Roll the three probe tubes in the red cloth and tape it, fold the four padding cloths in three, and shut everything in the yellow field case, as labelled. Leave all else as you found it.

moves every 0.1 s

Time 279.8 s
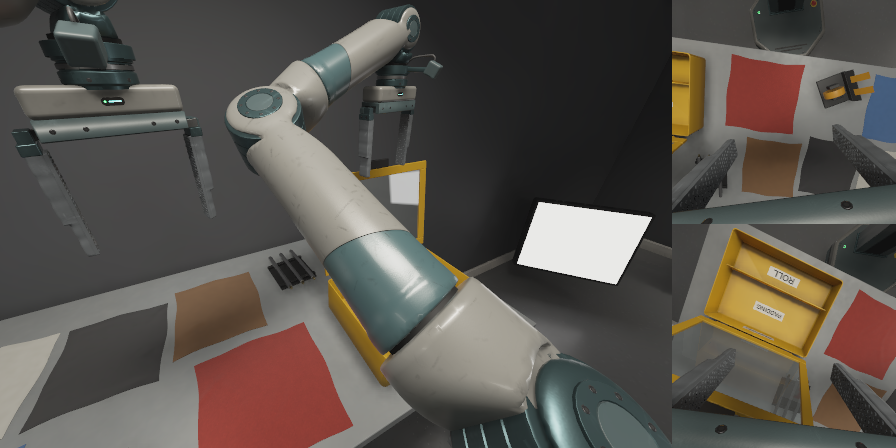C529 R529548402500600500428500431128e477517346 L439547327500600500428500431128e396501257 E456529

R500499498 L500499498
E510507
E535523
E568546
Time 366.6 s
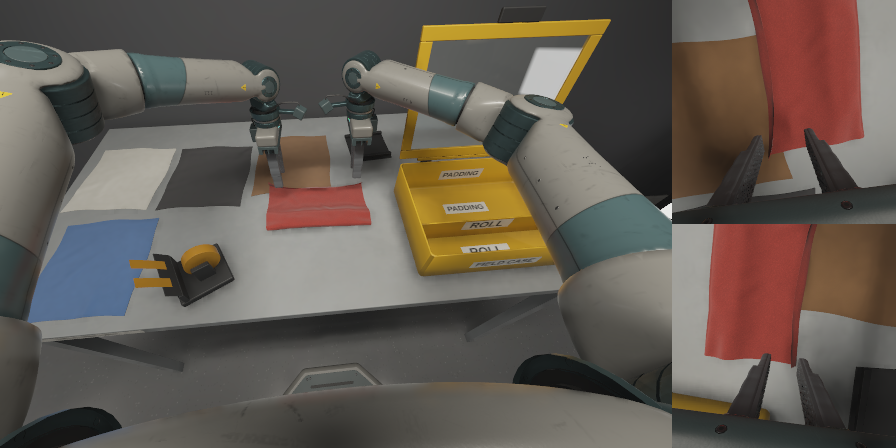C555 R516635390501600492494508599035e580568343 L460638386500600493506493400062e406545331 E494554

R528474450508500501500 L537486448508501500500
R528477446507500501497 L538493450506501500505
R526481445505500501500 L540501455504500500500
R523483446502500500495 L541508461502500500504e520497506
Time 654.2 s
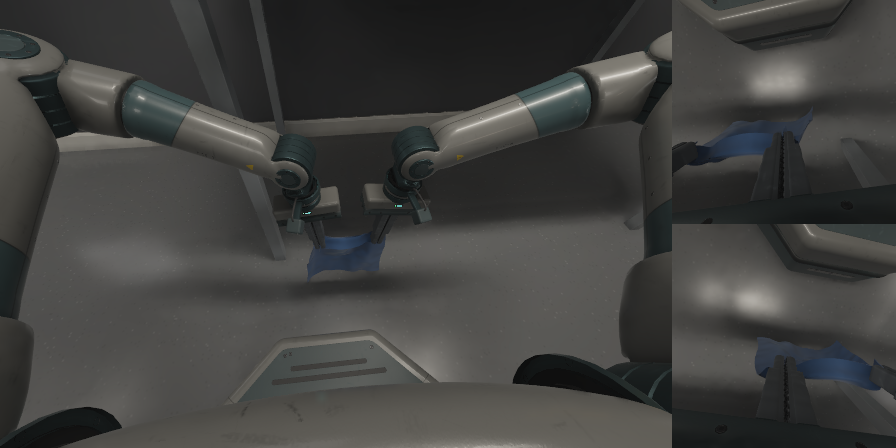C555 R524640336487599499401487491002e611539333 L490640332512599501401512491002e403541331 E494554

R500466500e500470499 L500466499e499469499
R500468500e500473500 L500468500e499473499
R499468500e500472500 L500468500e499472500
R499469499e499472501 L499469500e499472500
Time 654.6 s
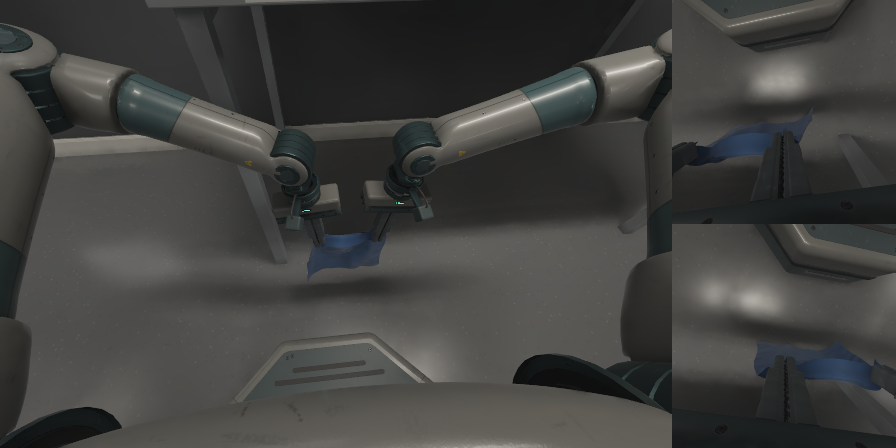C555 R525638336487599499401487491002e611538333 L490638332512599501401512491002e403539330 E494554

R499469499e499471501 L499469499e500471500
R500468499e499470501 L499468499e500470500
R500467500e500469500 L500467499e500469500
R500468500e500470500 L500469500e500470500
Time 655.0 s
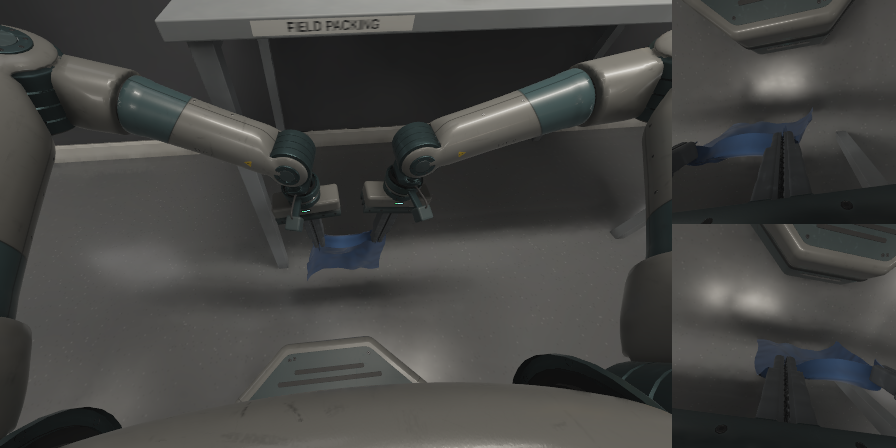C555 R524638336487599499401487491002e611538333 L489638332512599501401512491002e403539330 E494554

R500470500e499471500 L500470500e500472500
R500472499e499473501 L500472499e500474500
R500471499e499473501 L500471499e499473500
R500469499e499471501 L500469499e499471500
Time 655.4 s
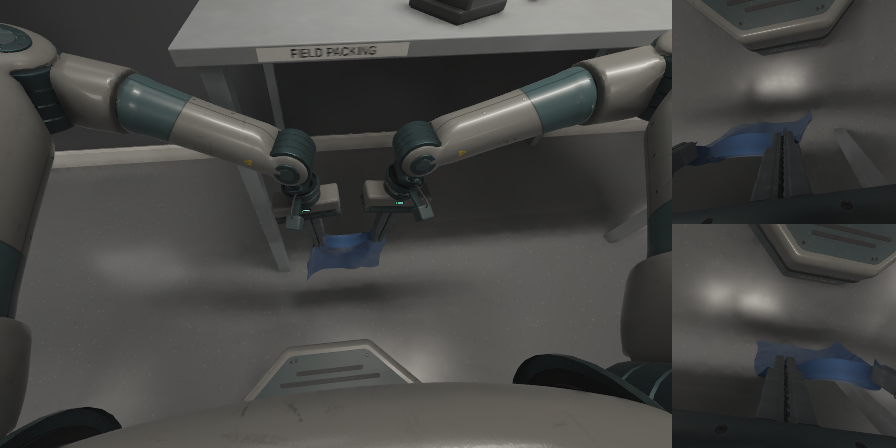C555 R525638336487599499401487491002e611538333 L490638332512599501401512491002e403539330 E494554

R499469499e499471501 L500469499e500471500
R499470500e499471501 L500470500e500472500
R499471500e499473501 L500471500e500473500
R500470500e500472500 L499470500e499472500
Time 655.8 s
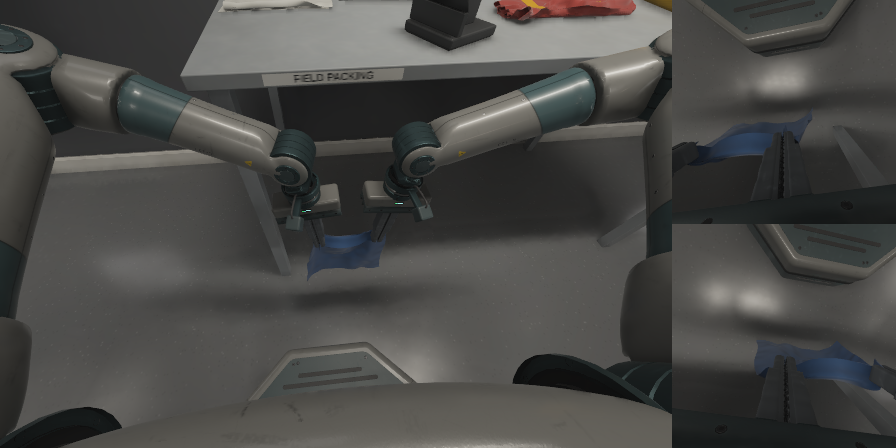C555 R524638336487599499401487491002e611539333 L490638332512599501401512491002e403540330 E494554

R500469499e500471500 L499470499e499472500
R500470499e500471500 L499470499e499471500
R500471499e499472501 L500471499e500472500
R500470499e499471501 L500470499e500471500
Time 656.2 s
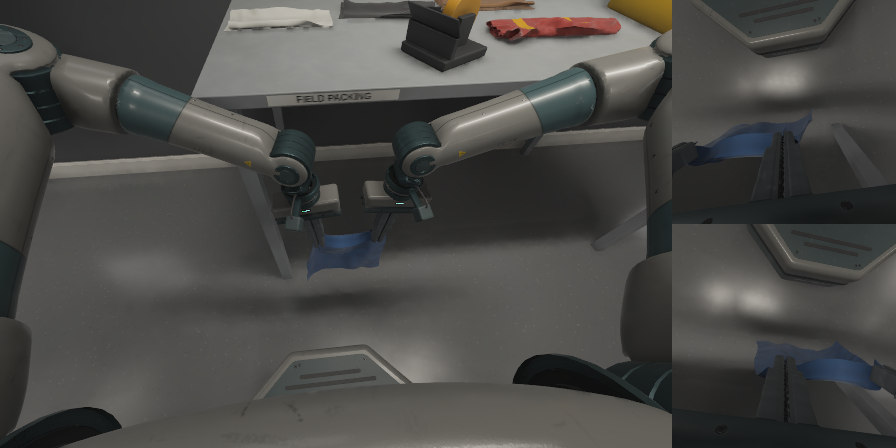C555 R524638336487599499401487491002e611538333 L489638332512599501401512491002e403539330 E494554

R500468499e499470500 L500468499e500470500
R500470499e499472500 L500470499e500473500
R500473499e499475501 L500473499e500476500
R500471500e499474501 L500471500e499474500
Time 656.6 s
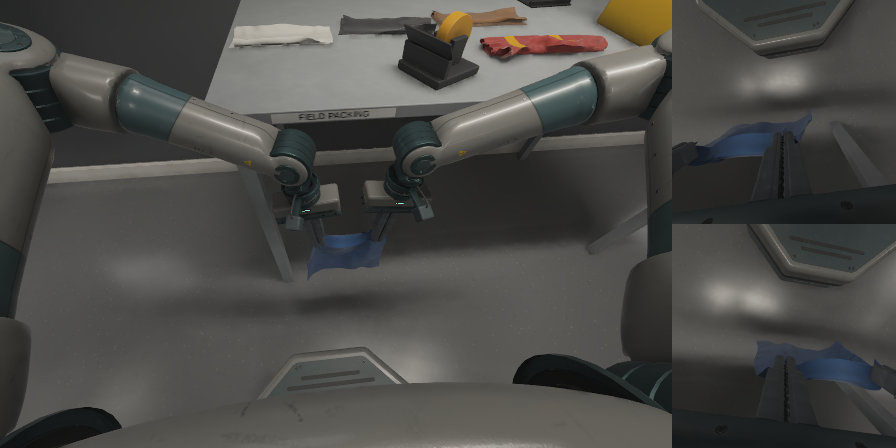C555 R525638335487599499401487491002e611539333 L490638332512599501401512491002e403540330 E494554

R499469500e499472501 L500470500e499472500
R499468500e499470501 L500468500e499470500
R499469499e499470501 L499469499e500470500
R500468499e499470500 L499468499e500470500
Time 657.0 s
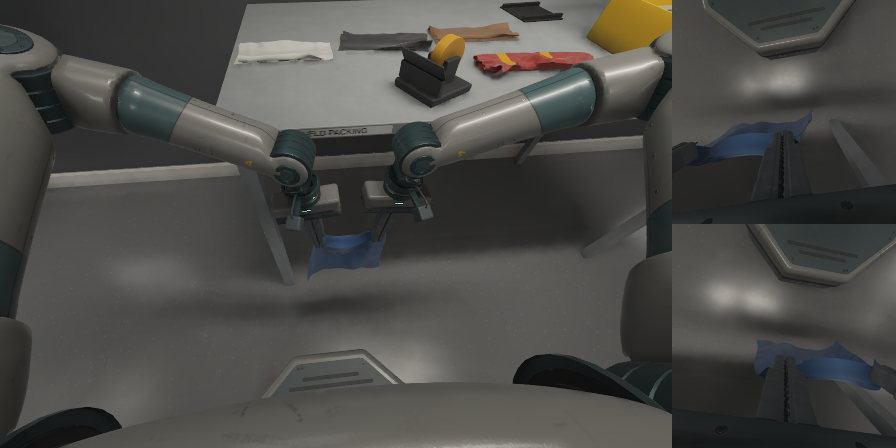C555 R524638336487599499401487491002e611539333 L490638332512599501401512491002e403540330 E494554

R500470499e500472500 L499471499e500472500
R500471499e500473500 L500471499e500473500
R500473499e499475501 L500473499e500475500
R500471499e499473501 L500471499e500473500
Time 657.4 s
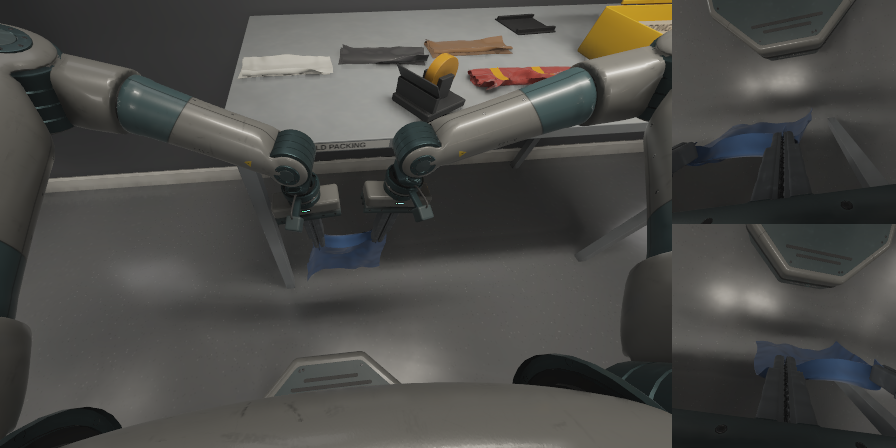C555 R524638336487599499401487491002e611539333 L490638332512599501401512491002e403540330 E494554

R500469499e499471501 L500469499e500471500
R499467499e499469501 L500468499e500469500
R499468499e499469501 L500468499e500469500
R499469499e499470501 L500469499e500471500
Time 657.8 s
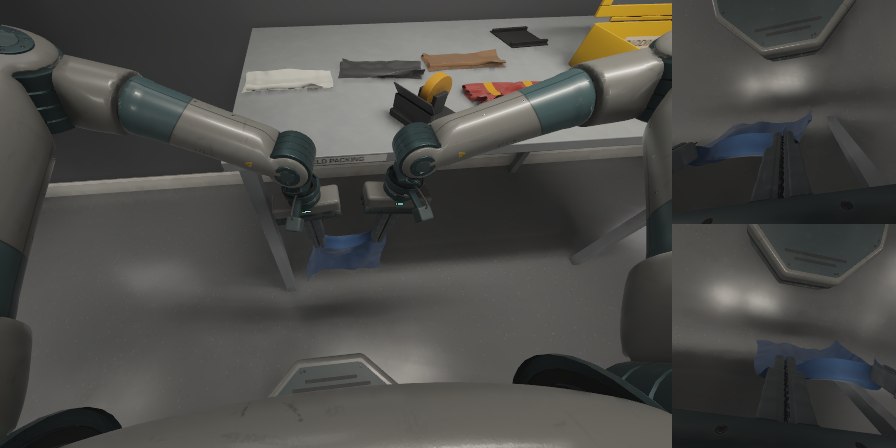C555 R524638335487599499401487491002e611539333 L490638332512599501401512491002e403540330 E494554

R500473499e499473501 L499472500e500473500
R500476499e499476501 L499476500e500476500
R500481499e499481501 L499481499e500481500
R500485499e499486501 L500485499e500487500
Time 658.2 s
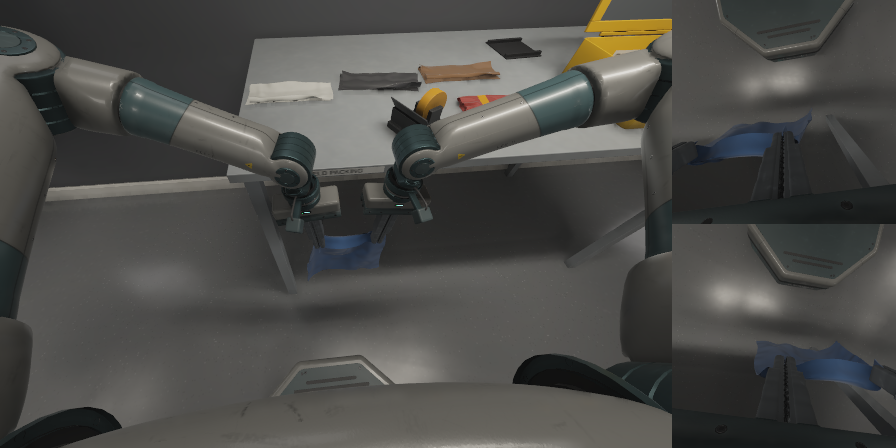C555 R524639335487599499401487491002e611540333 L489639332512599501401512491002e403541330 E494554

R500490499 L500490499e499492500
hold
hold
hold
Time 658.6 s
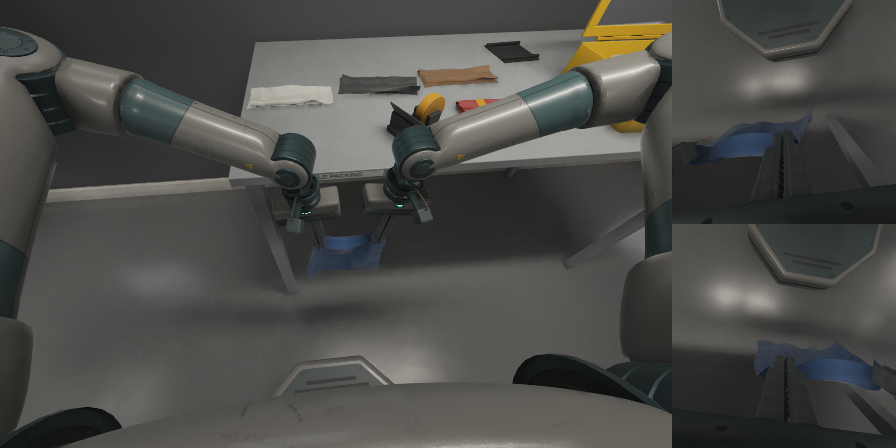C555 R525639335487599499401487491002e611540333 L490639332512599501401512491002e403541330 E494554

R499498500
hold
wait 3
R500497499e499498501 L500497499e499499500
R500492499e499493501 L500492499e499494500
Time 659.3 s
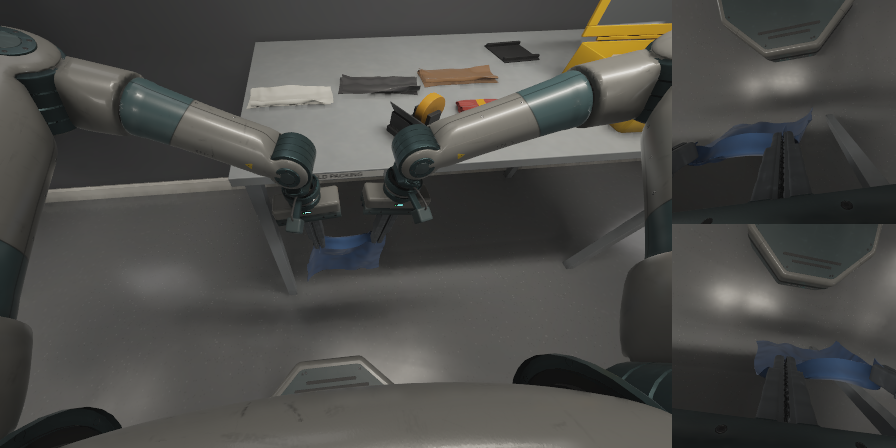C555 R524639336487599499401487491002e611540333 L490639332512599501401512491002e403541330 E494554

R500484499e499486501 L500485499e499486500
R499476499e499477501 L499476499e499478500
R499467499e500470500 L499467499e499470499
R499465498e500469500 L499465499e499469499
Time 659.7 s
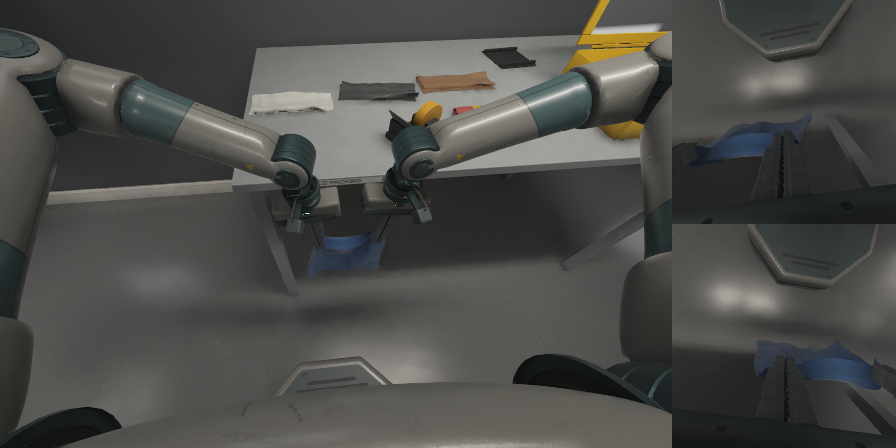C555 R524640335487599499401487491002e611540333 L490640332512599501401512491002e403541330 E494554

R500465498e500469500 L500465499e499469499
R500467499e500470500 L500467499e499471500
R500468499e499470500 L500468499e500470500
R500470499e499472500 L499470499e499472500
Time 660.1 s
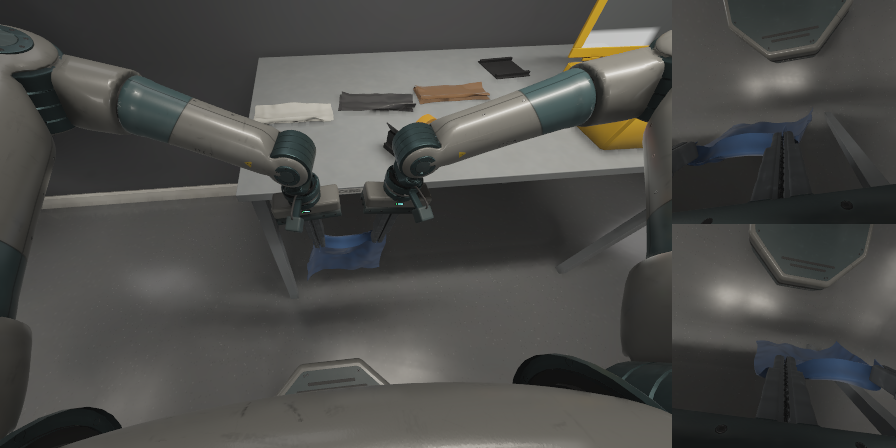C555 R524638335487599499401487491002e611539333 L490638332512599501401512491002e403540330 E494554

R499471499e499473501 L499472499e500473500
R499475499e498475501 L500475499e500476501
R499482499e498481502 L500482499e501482501
hold
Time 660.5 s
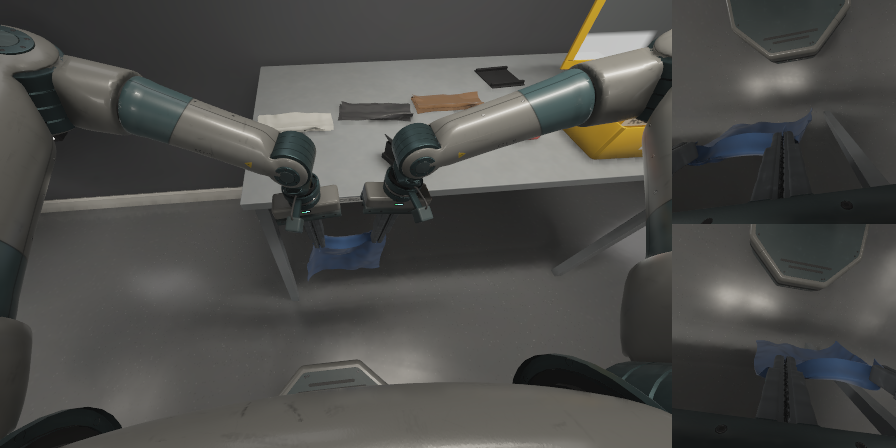C555 R524639335487599499401487491002e611540333 L490639332512599501401512491002e403541330 E494554

R500496499
hold
hold
hold
R499493499 L499494499501500500500
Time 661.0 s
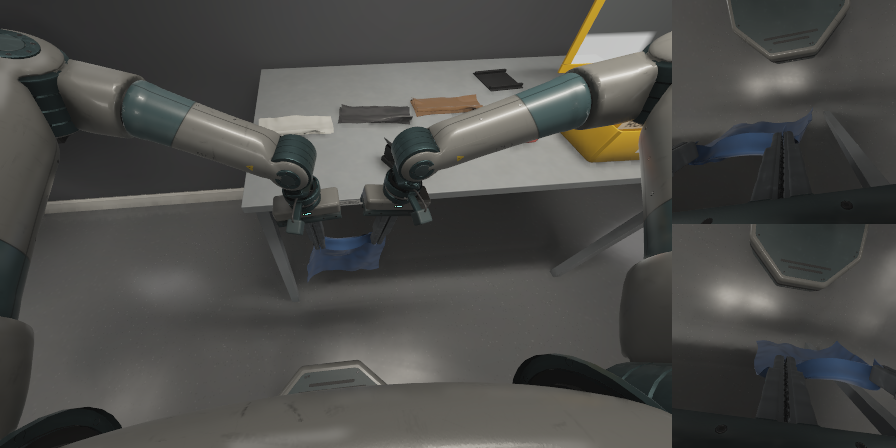C555 R524640335487599499401487491002e611540333 L490640332512599501401512491002e403541330 E494554

R498487500501500500500 L498488499502500500500
R497475500503500500500 L497475500503500500500
R495464501505500500500 L495463501504500500500
R493451502507500500500 L493451503506500500500
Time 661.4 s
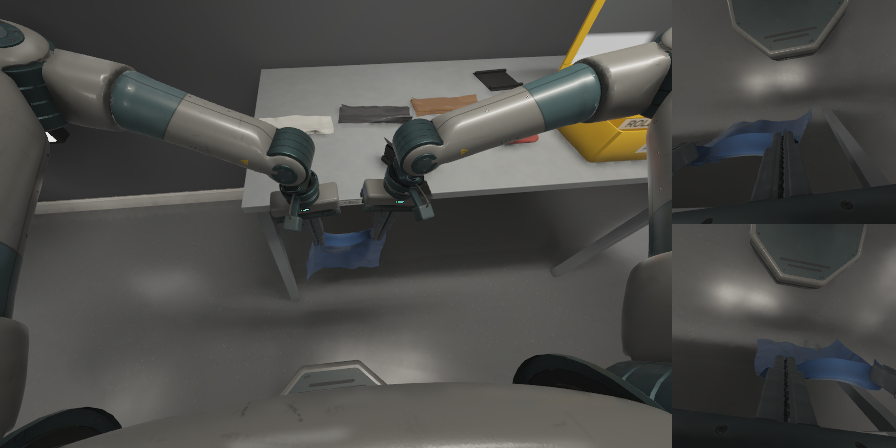C555 R524636335487599500401487491002e611537332 L489636332512599503401512491002e402537329 E494554

R492443503507500500500e499463493 L491443504507500501500e489459488
R491438505508500500500e498459491 L490439505508500501500e488454485
R490436506508499501500e497457490 L489437506508500501500e488453482
R489436507509499501500 L489436507508500501500e486455480
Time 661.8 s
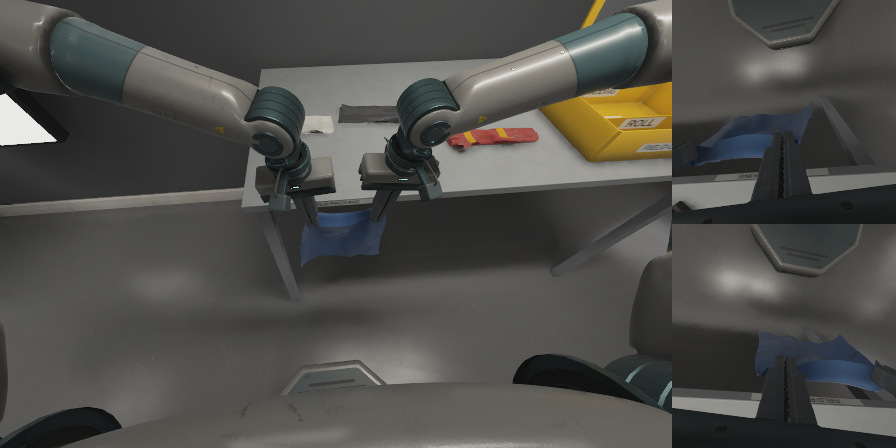C555 R521616337487599509401488490002e611525330 L486616334511599512401512493002e398524325 E494554

R488436508509500501500 L488435509509500501500e486458479
R487433509511500501500 L488433510511500501500e486457476
R486430511512500501500 L486430511512500501500e485456473
R485428513514500501500 L485429513514499501500e485457471
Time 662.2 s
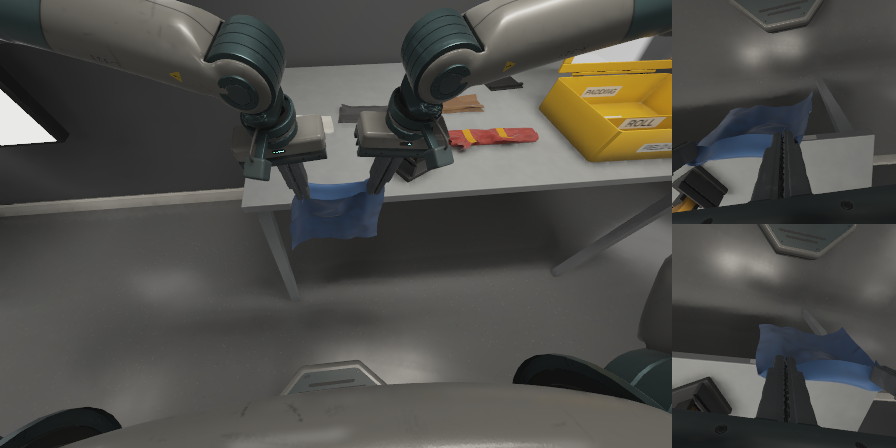C555 R518599340486597518401488489002e610511326 L483599337511597521401512494002e394510318 E494554

R485430515514500501500 L484430514514499501500e485461470
R484439518515500501500 L484438517515500502500
R484449522514500501500 L484449521514500502500
R483462529513500501500 L484462529512500502500
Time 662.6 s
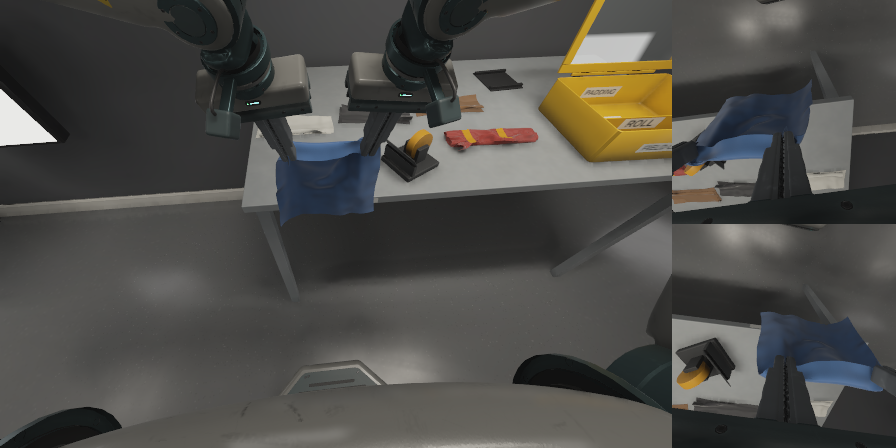C555 R513576346485593535402489487002e607500322 L478576343509592537401512496002e389499309 E494554

R483472538511500501500 L483472538510500501500
R482480549509500501500e485498507 L482480550509499501500e489504495
R482484559508500501500e483503511 L481484559509499501500e491509499
R482487566508500501500e481506513 L482488566509499501500e495511504
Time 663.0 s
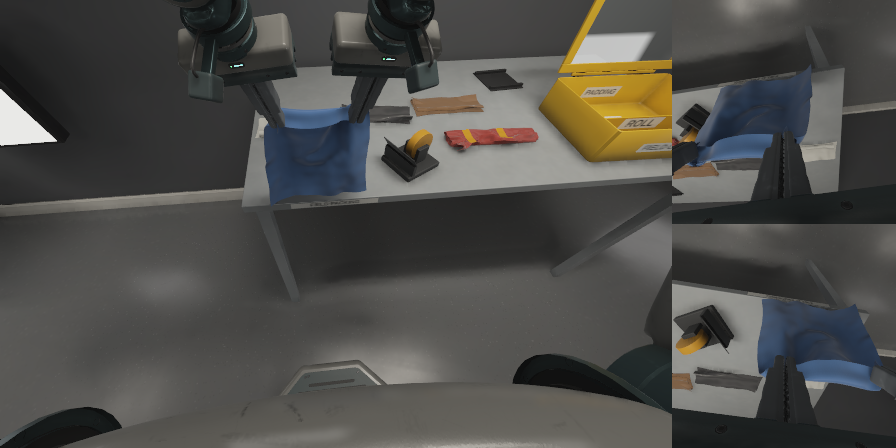C555 R509569358484589543402489486002e602498323 L474570354508589545401511497002e385499307 E494554

R483489570508500501500e481510516 L482490570508500501500e497514508
R485493569508499501500e481512517 L484493570507500501500e501515511
R487496568507499501500 L486495568506500500500e505516513
R489498565 L488497565505500500500
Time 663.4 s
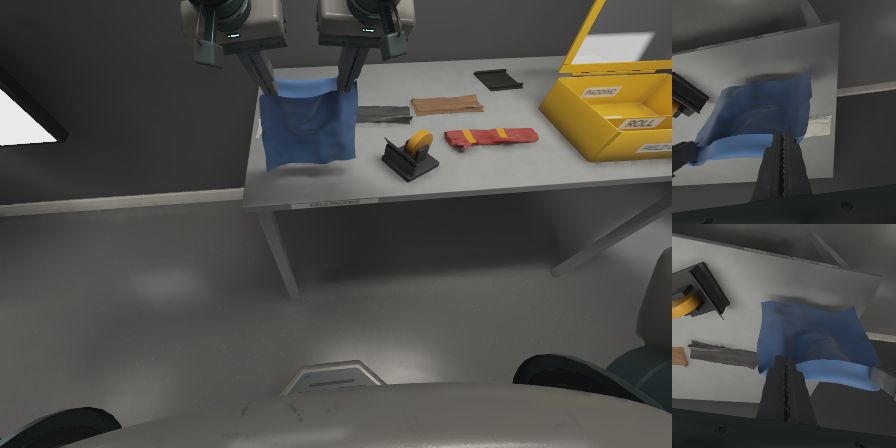C555 R503567379483586549402490485002e596501327 L469567376508586551401511497002e386503309 E494554

R491499564504500500500 L490499564504500500500
R491500564 L491500563
R492501564503500500500 L492501563503500500500
R492501564503500501500e472517517 L492501563503500500500
